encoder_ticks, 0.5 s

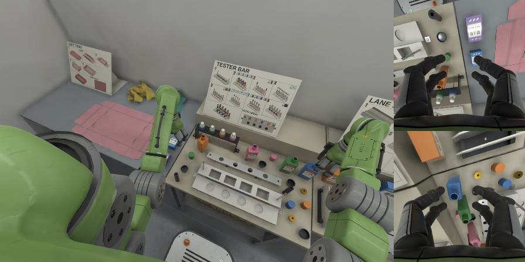R joints 16 34 41 16 143 112 -38, 627 -355 159, -2 1 -100, -97 25 2, 53, tips 18 -35 147, 18 35 147, -18 35 147, -18 -35 147. L joints 16 -18 73 58 61 -148 -58, 471 305 199, 0 0 -100, 22 97 0, 53, tips 18 35 146, 18 -35 147, -18 -35 147, -18 34 147. Torso joints 806. Base. Camera 103 29 844, 55 24 -80, 40 -92 0
2231,2432,2516,2231,3678,3326,1610,53,18,-35,147,18,35,147,-18,35,147,-18,-35,147,2225,1845,2882,2704,2737,359,1388,53,18,35,146,18,-35,147,-18,-35,147,-18,34,147,806,0,0,2048

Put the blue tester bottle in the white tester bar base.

2224,2484,2455,2221,3704,3281,1575,54,18,-35,147,18,35,147,-18,35,147,-18,-35,147,2225,1845,2882,2702,2737,358,1389,53,18,34,146,18,-35,147,-18,-35,147,-18,35,147,806,0,0,2048
